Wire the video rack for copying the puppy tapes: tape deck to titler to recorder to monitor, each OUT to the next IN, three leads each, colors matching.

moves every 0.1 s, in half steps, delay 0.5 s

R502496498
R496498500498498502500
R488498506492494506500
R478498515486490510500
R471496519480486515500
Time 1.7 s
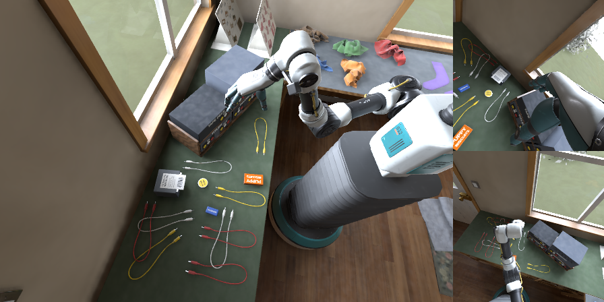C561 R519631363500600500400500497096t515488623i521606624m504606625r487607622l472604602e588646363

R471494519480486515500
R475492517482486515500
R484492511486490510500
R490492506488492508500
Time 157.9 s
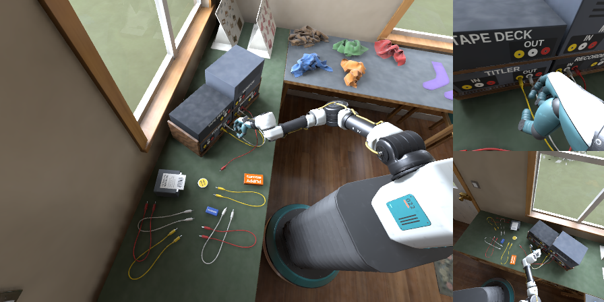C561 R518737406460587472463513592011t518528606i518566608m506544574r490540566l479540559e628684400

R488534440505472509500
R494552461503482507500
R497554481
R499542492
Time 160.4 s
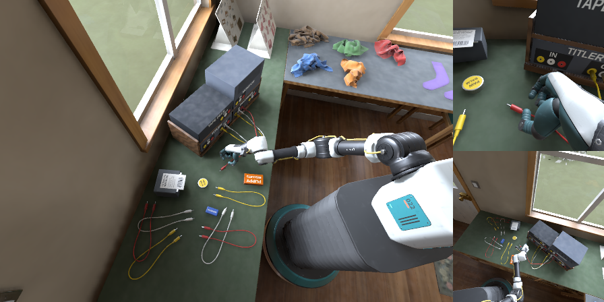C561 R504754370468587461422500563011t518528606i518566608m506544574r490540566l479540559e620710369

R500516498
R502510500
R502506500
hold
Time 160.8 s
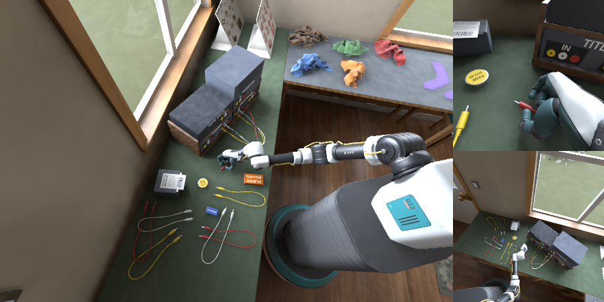C561 R503761368469587461421500561011t518528606i518566608m506544574r490540566l479540559e618712365

hold
Rt499505500i500495500
hold
Ri500495500
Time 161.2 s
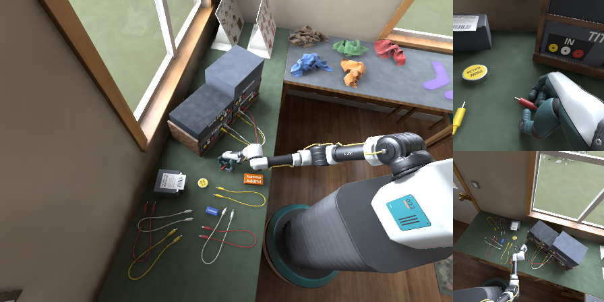C561 R503764368469587461421500561011t518528606i518566608m506544574r490540566l479540559e617712363

Ri501495500
Ri501495500
Rt500502500i501495500
Rt500499500i500498499
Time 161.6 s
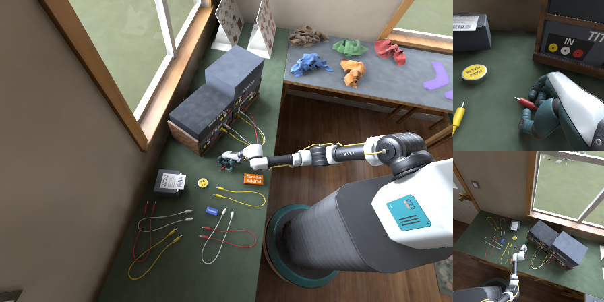C561 R503764368469587461421500561008t518530606i518563608m506544574r490540566l479540559e617712363

Rt500504498i500495497m500500498r500501498l500500499
Rt500508496i501492495m500500497r500500497l500500497
Rt501510496i502491496m500500497r500500497
Rm500500497r500500497
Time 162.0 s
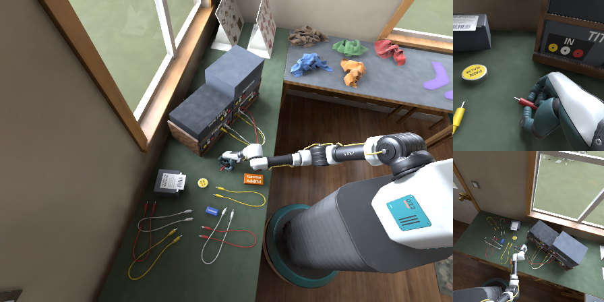C561 R503764368469587461421500561003t518533606i519558608m506544574r490540566l479540559e617712363

Rm500500497r500500497l501501498
Ri501491495m500500497r500500497l501501498
Rt501509496m500500497r500500497l501501498
Rm500500497r500501497l500500498
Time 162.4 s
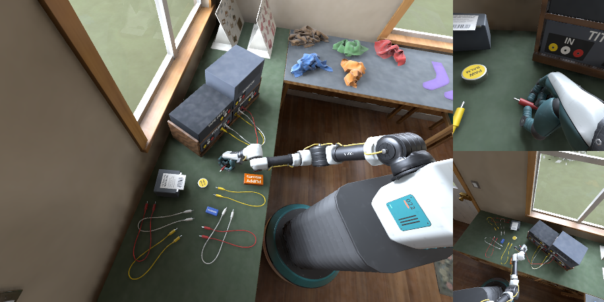C561 R503765368469587461421500561001t518534605i519556607m506544572r490540564l479540557e617712363

hold
R504488499500504500500t501509496m500500497r500501498l500500498
R506464503498512502500
R509436505495522505500t500508497i501492496m500501498r500501498l500501498
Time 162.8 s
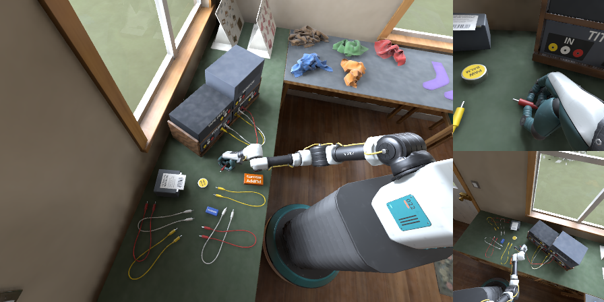C561 R503764368469587461421500561000t518535606i519556608m506544568r490540560l479541555e617712363

R511416510491530505500t500505498i501495497m500501498
R514412512489536505500t501504499i501495498m500501499r499501499
R514412514488538502500t501505498r499501500
R518422519488538500500t501506497i501493497
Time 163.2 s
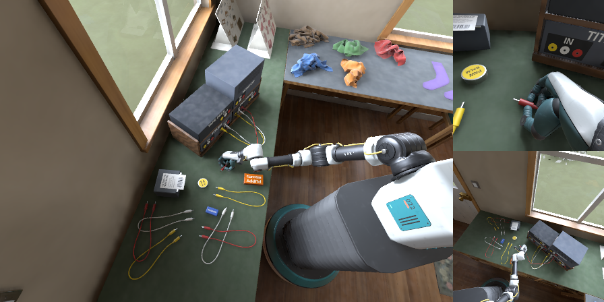C561 R503764368468587461422500563000t518535606i519556608m506544565r490541557l479541552e617712363

R519430525488538498500t501507497i501492496r500501500
R523440534490540497500t502508496i502492495
R527450540491540495500t502509496i502491495
R530462545493540495500t502509495
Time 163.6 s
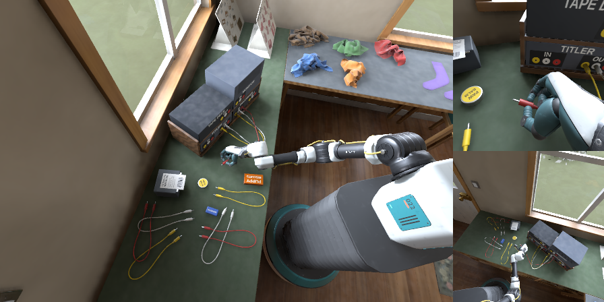C561 R504749371458583464436502577001t517534606i519556608m506545563r490542556l478542551e621712367

R534472547495540493500t501508496i501492495
R533482549495540491500t501507497i501493496
R533488551495538491500t501506498i501494497
R534496555493540493500t501505498i501495497
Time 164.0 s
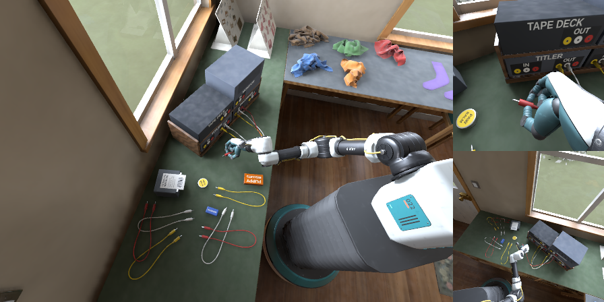C561 R508736376450581470458508591001t517534606i519556608m506545563r490543556l478542551e623709372

R536502556495540493500t501504498i500496498
R540506562495540491500
R541506565497540492500
R542508571499540492500l500500501
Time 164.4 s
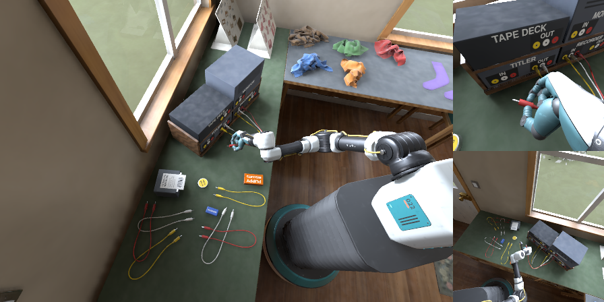C561 R514732386447583480484514598001t517534606i519556608m506545563r490543556l478542551e623705378

R544512575501540492500
R535522578497540493500
R519532578490538497500
R498544568483536504500
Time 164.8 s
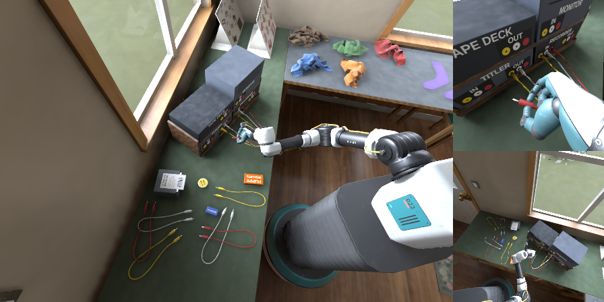C561 R522733400448585492514518597001t518534606i518556608m506545563r490543556l478542551e624699385

R480552556480532509500
R470554542478528513500t501505498i501494497
R467546530480522511500t501506497i501493496l501500500
R473536520482516510500t501507497
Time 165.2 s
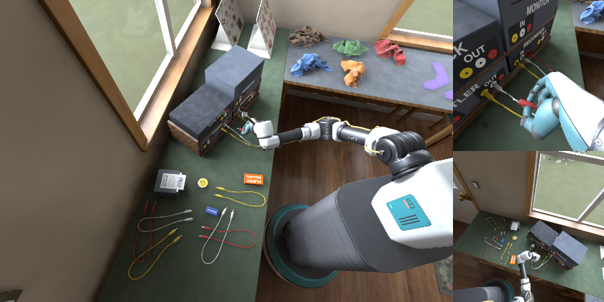C561 R528737413450587503537518591001t518534606i518556608m506545563r490543556l478542552e624695390

R480526513487512506500t501508496i501492495l500500499
R489514508t502509496i502491495
R495504503498504502500t501506497i501494497
Rt501504498i501496498
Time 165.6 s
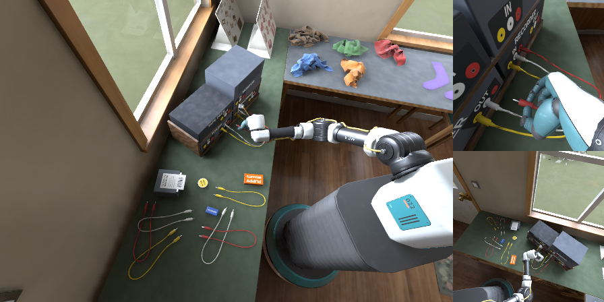C561 R524747424446584502553532578001t518534606i518556608m506545563r490543556l478542552e618696387

hold
Rl501500501
R500496498
R493494505
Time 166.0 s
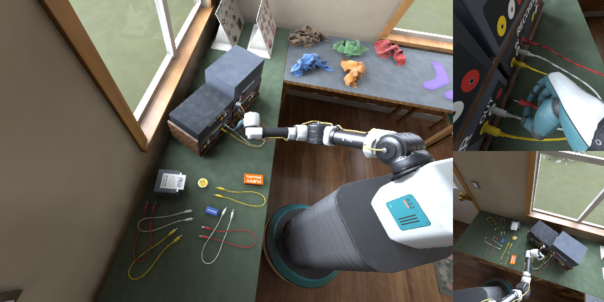C561 R520752427443582499557540572001t518534606i519556608m506545563r490543556l478542551e611697383

R484494512500498502500
R479492517
R482496516
R484494514502498500500
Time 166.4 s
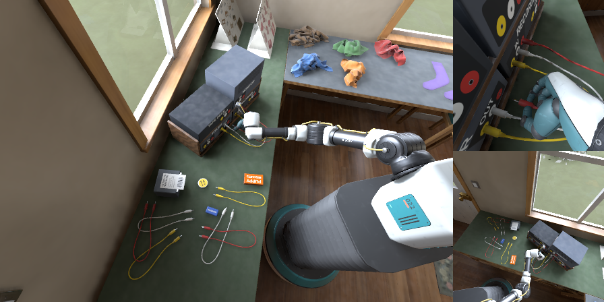C561 R520752427443582499557540571001t518534606i519556608m506545563r490543556l478542551e610697383

R489496508
R491494507
R493496505
hold
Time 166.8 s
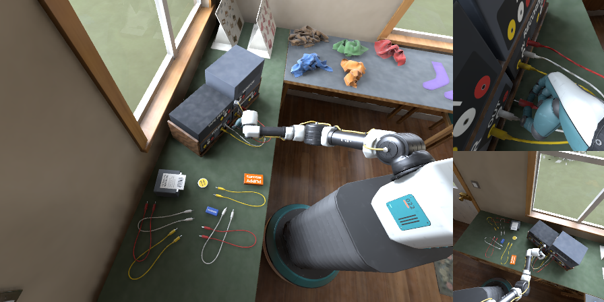C561 R517752430442582499556541572001t518534606i519556608m506545563r490543556l478542551e606696381

R500496500
hold
hold
R500494500t501507497i501492496m500499502r500499501
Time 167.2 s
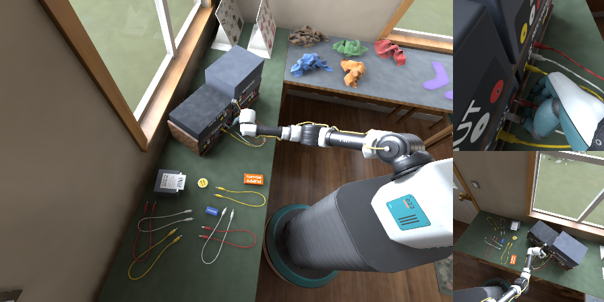C561 R514752432442582499555541573001t518534606i519556608m506545563r490543556l478542551e603695380

R496494501500502500500t502512494i502488493
R492492503t502513493i503486492m500500501
R490492503500504500500t503516491i503484489m500501499r500501499
R487492504500502500500t503518490i503481487
R490494503t504521487i505480485l500500499
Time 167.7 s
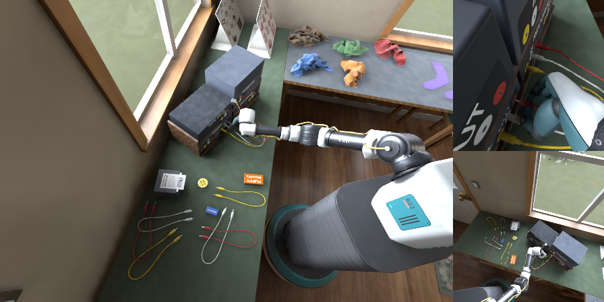C561 R514752432442582499556540573001t518534606i519556608m506545563r490543556l478542551e602695379

R487492504500502500500t504523485i505478483m500500499
R485490506500502500500t505525483i506475480
R483490506500502500500t505526482i506475479
R483490508i507474478
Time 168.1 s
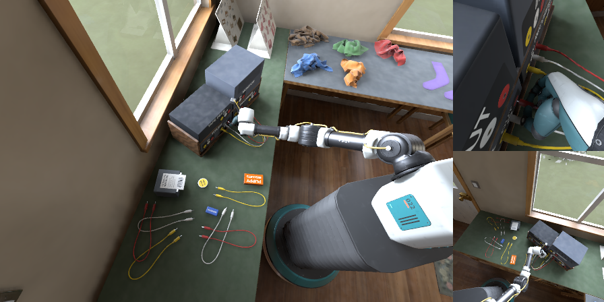C561 R513751433442582500557540572000t517535606i519556608m506545564r490542557l478542552e599694378

R485490504
hold
R487490504
hold
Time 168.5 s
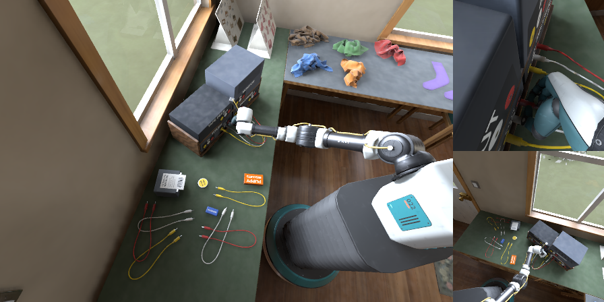C561 R512752433443582500558540570000t517536605i518556608m506545563r490543556l478542551e595693376

hold
R493490503
R498492502502496502500
R504494499502494502500
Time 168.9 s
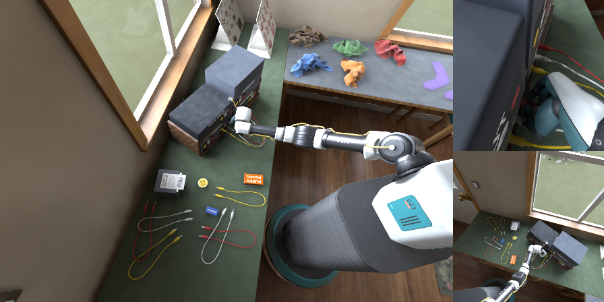C561 R511752434444583500559540570000t516537605i518557608m506545563r490543556l478542551e593691375

R508494497502492502500
hold
R507494497
Rt504526481
R505494497
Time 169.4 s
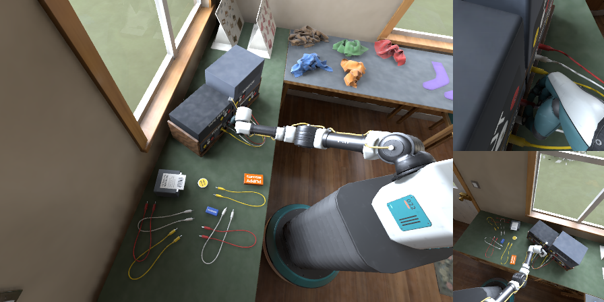C561 R511752434443582500558540571000t516536605i518557608m506545563r490543556l478542551e594692375

hold
Rt502514492i503485491
Rt500499500i500499500
Rt500498500i500502500
Rt500496501i499504500
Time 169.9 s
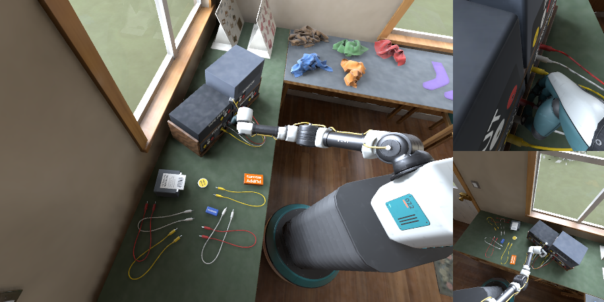C561 R512752434442582499556540573000t517536606i518557608m506545563r490543556l478542551e597693377

Rt500492500i499509499m500499503r500499502l500499501
Rt500492501i499509499m500499507r500500504l501498505
Rt500497499i499505499m500498507r500498506l500499504
Ri500501500m500499507r500499503l501498504
Ri500499500m500500505r500497504l501499504
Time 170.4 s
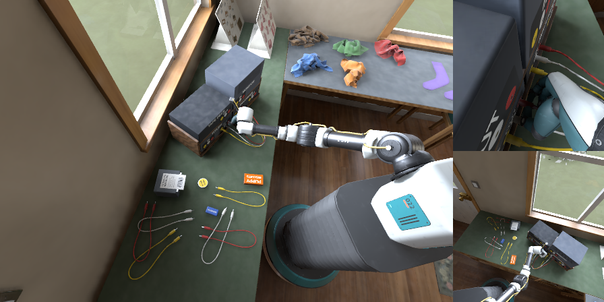C561 R512751434442582499556540573003t517534606i518558609m506545563r490543556l478542551e598693377

Rt500501500r500498503l501500504
Rr500499503
R504492499m500500501r500500502
R508486497l500500501
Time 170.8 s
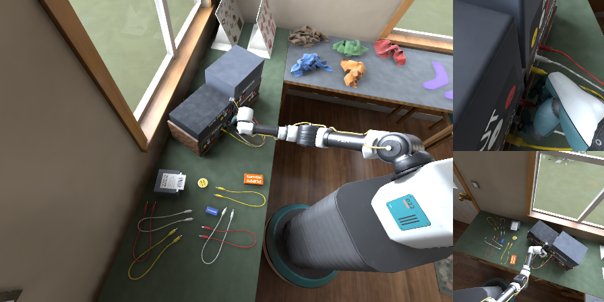C561 R512752434442582499556540573013t517527607i517567608m506543570r490542561l478540555e598693377

R516476498r500501501
R527462492500500502500
R539444481
R539438455504498501500
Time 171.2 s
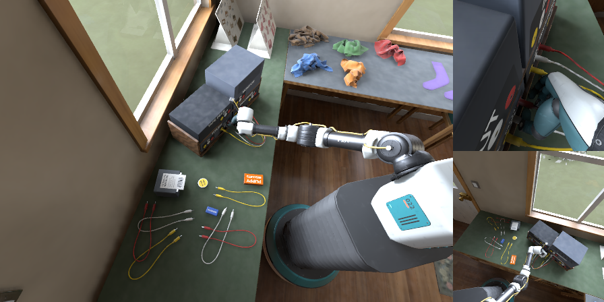C561 R512752434442582499556540573011t517528606i517566608m506543574r490540565l479539559e598693377

R529444427509494495500
R508460402513492492500
R485472393517490492500
R471480389517490492500
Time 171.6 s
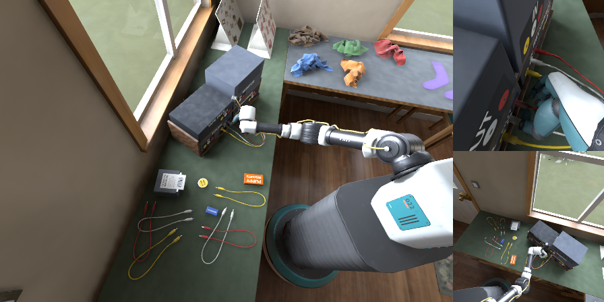C561 R515747433442581499556541572011t517529606i517566608m506543574r490540566l479539560e603693381

R468484388517490492500
R476488387517490492500
R486494389517490492500
R495502396515492492500
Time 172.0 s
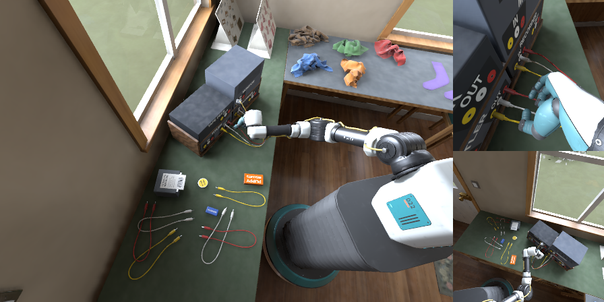C561 R520738419444583502554534577011t517529606i517566608m506543574r490540566l479539560e613694386

R499508411513494494500
R500516431511496493500
R499514451509496495500
R498510469
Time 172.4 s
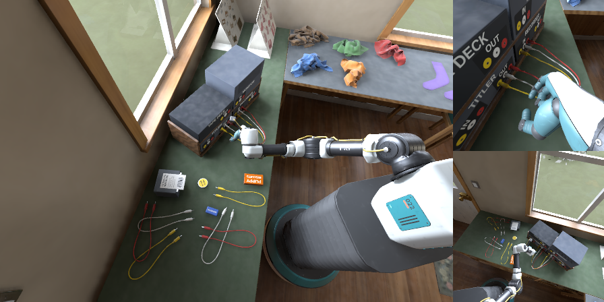C561 R514736399448585508550522584011t517529606i517566608m506543574r490540566l479539560e606705368

hold
hold
hold
hold
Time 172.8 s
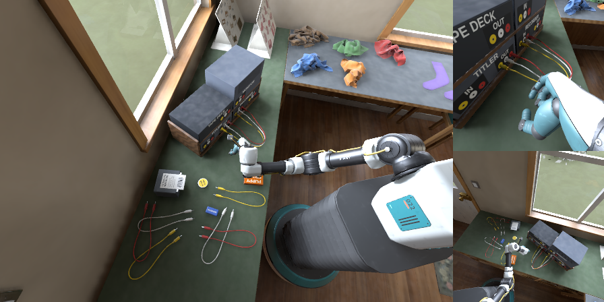C561 R514738383452587514548513587011t517529606i517566608m506543574r490540566l479539560e603711351

hold
B498501505
B494503519
B488505538
B483507553
B481507558
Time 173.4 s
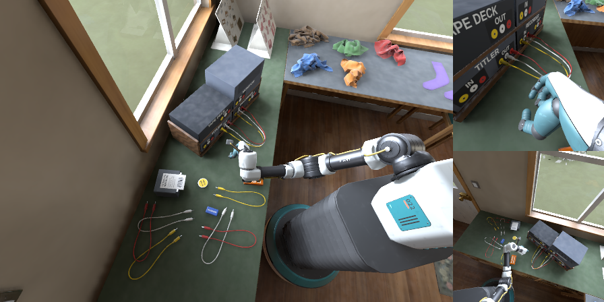C561 R514739381453587514547511587011t517529606i517566608m506543574r490540566l479539560e603712347

B483507552
B487505539
B494503519
hold
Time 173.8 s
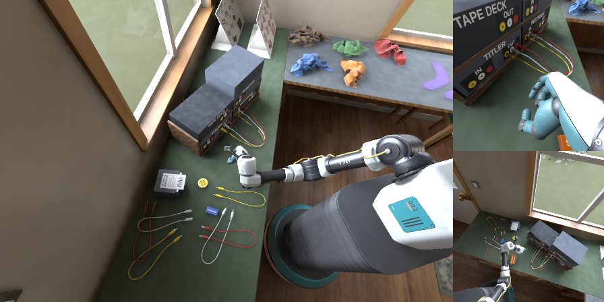C561 R510740370452587511541511591011t517529606i517566608m506543574r490540566l479539560e602712344

hold
hold
hold
hold
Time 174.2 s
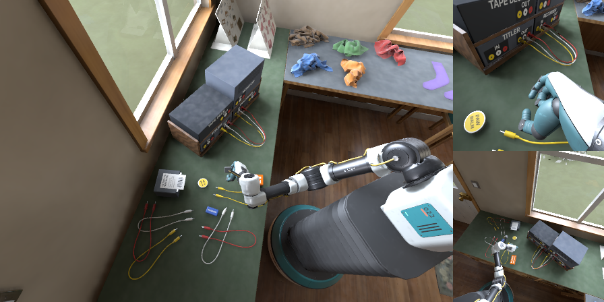C561 R508739349450587505528511595011t517529606i517566608m506543574r490540566l479539560e602712334

hold
hold
hold
hold
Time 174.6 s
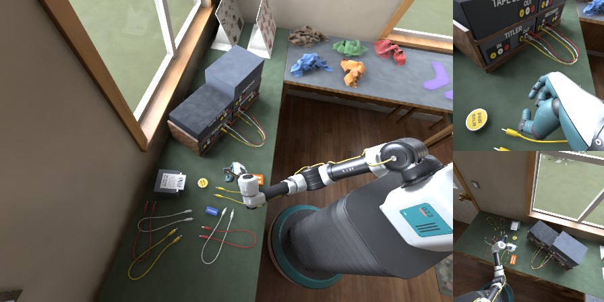C561 R507740349451587504528511595011t517529606i517566608m506543574r490540566l479539560e602712334

R503490480502498501500
R502484458506496500500
R504484429511492500500
R505494415513490498500
R506510408513490498500
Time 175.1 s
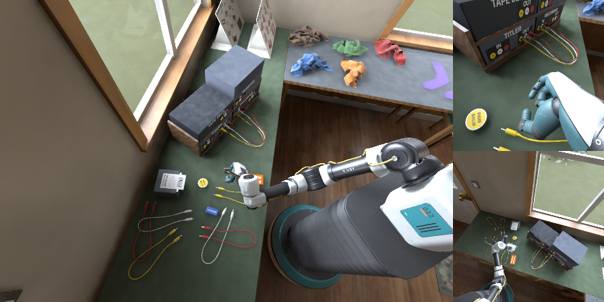C561 R508739349451587504528511595011t517529606i517566608m506543574r490540566l479539560e602712334

R505522415511490500500
R504540442508494501500
R504550472
R503546492
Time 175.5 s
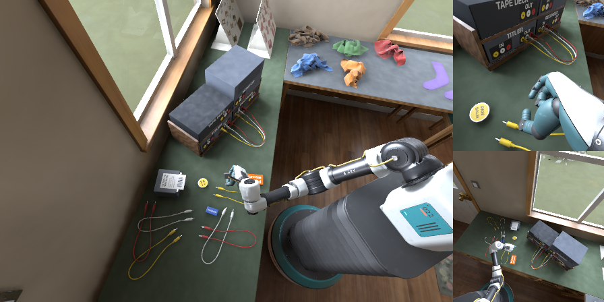C561 R508738342451587506526508596011t517529606i517566608m506543574r490540566l479539560e602712328

R503532499
R504516499
hold
hold
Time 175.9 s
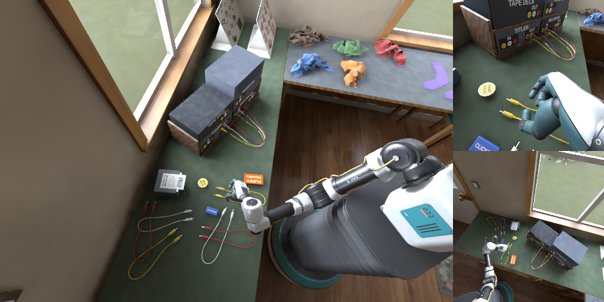C561 R508742327451587510520500598011t517529606i517566608m506543574r490540566l479539560e604712314

hold
hold
R477506504500498500500
R454518509500496500500
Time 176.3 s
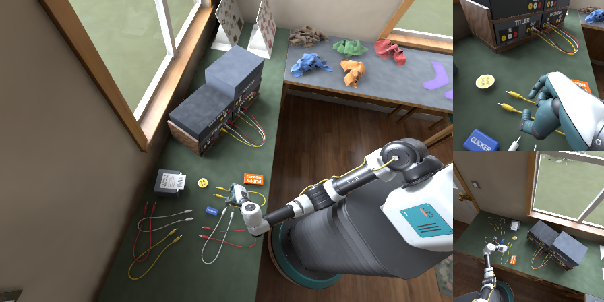C561 R508750326451586510520500598011t517529606i517566608m506543574r490540566l479539560e605713314

R443526509500494500500
R455530507
R471532504500494500500
R484532503
R496532501500496500500
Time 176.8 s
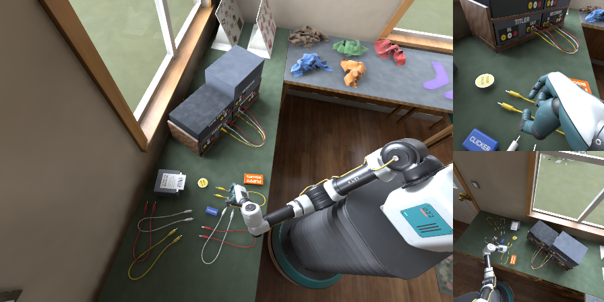C561 R508750326451586510520500598011t517529606i517566608m506543574r490540566l479539560e604712314

R500530500
R503522499
R503516499
R503510499
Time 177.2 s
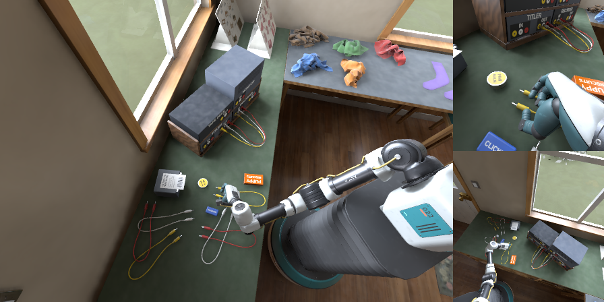C561 R498757328451587508517500599011t517529606i517566608m506543574r490540566l479539560e596707313

R502508501
R502502501
hold
hold
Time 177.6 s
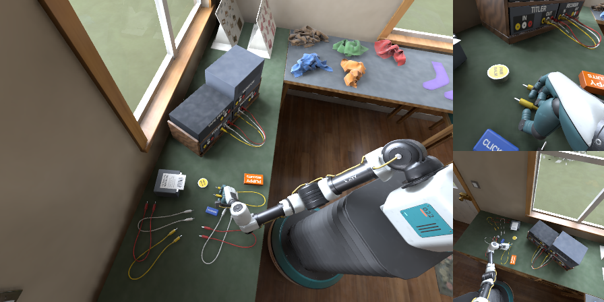C561 R497763328451587508515500599011t517529606i517566608m506543574r490540566l479539560e594706313

Rt500504500i500495500
hold
hold
Rt500503500i501496500
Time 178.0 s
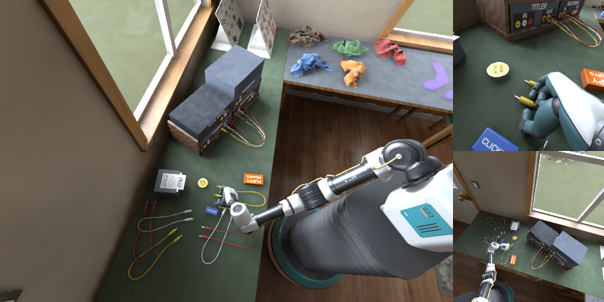C561 R497764328451587508515500599011t517529606i517566608m506543574r490540566l479539560e594706312

Ri501496501
Rt499498501i500496501
Ri499500500
Rt500503499i500497498m500500499r500500499l500500499
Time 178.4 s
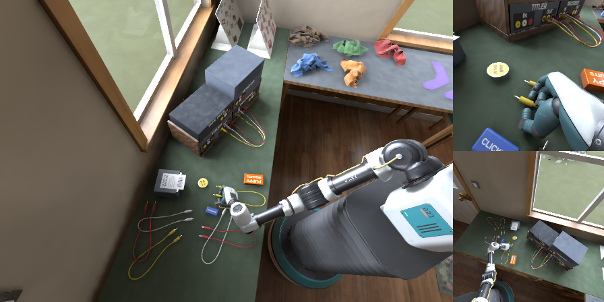C561 R497764328451587508515500599007t518531606i518562607m506543574r490540566l479539560e594706313

Rt500507497i501494497m500500497r500500497l500500497
Rt501509496i502492496l501500497
Rt500508496i501492496m500500497r500500497
Rt500508497m500500497r500500497l501501498
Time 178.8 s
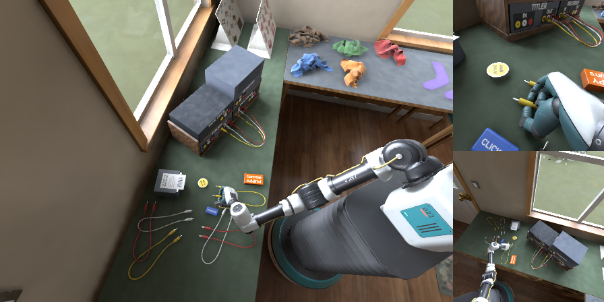C561 R497764328451587508515500599003t518533606i519558608m506543574r490540566l479539560e594706313

Rm500500497l500500498
Rm500500497r500500497l500500498
Rm500500497r500500497l500500498
R504496499
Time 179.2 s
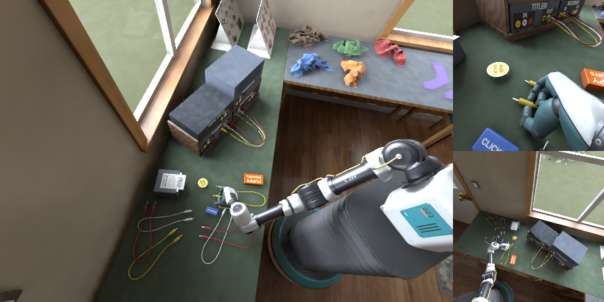C561 R497765328451587507515500599000t518535605i519557607m507543572r490540563l479539557e594706313

R501474503504504501500m500500497r500501497l500501498
R496446505507506505500
R490410509509508510500t501505498i501494498m500501498r499501498l500501498
R488388510510510512500t501503499i501497499m500501498r499501499
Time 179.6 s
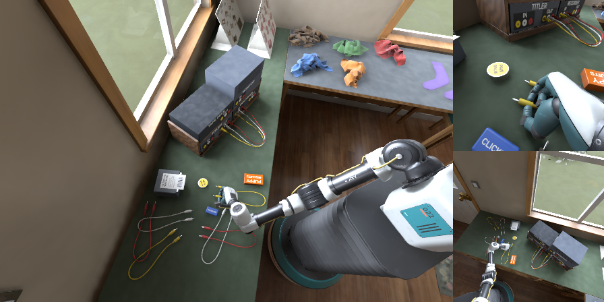C561 R497765328451587507515500599000t518535605i519557607m507543568r490540560l479540555e594706313

R486376514510510514500m500501499r499502499l500501499
R484372514510508514500t501504498i501495498
R486374516509504516500t501505497i501494497
R486374514507502515500t500504498i500495498
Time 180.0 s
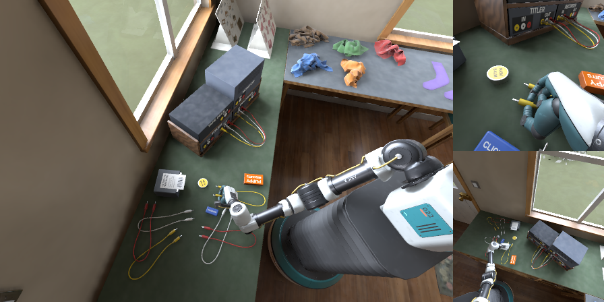C561 R497761329450586510517498599000t517535605i519557607m507543565r491541557l479541552e594706313

R486376514505502517500t500503499i500496498
R486374514505500517500
R486374514505500517500
R486374514505498517500r500500501
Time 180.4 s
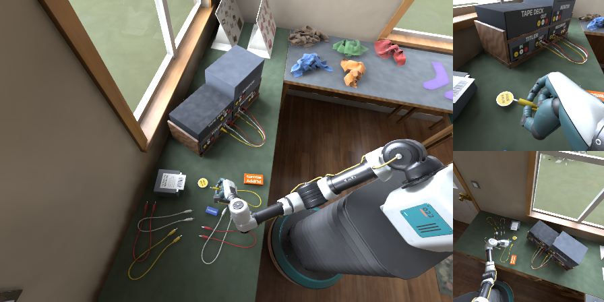C561 R494739331444581518523494597001t518535606i519557608m507545563r490543556l478542551e593705314

R486374516503498516500
R486376514502498513500
R486376514500498513500
R487374512499498515500
